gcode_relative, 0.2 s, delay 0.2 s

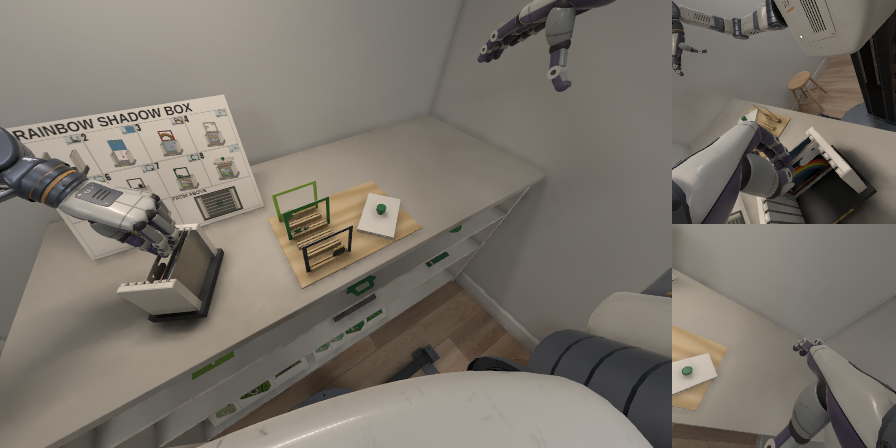R 479 -440 346, 0 0 -100, 100 0 0, 96, tips 15 -37 106, 21 130 107, 4 130 108, -12 131 104, -31 125 84. L 436 224 136, -4 -10 -99, 29 95 -11, 0, tips 16 -42 122, 21 -56 124, 4 -54 123, -10 -40 66, -22 -39 59. Base. Camera 126 -21 469, 64 -18 -75, -26 -96 0

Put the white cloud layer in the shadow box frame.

T2 G91 G1 X0.0 Y0.1 Z0.8
T2 M100 (thumb) -0.2 1.3 0.7
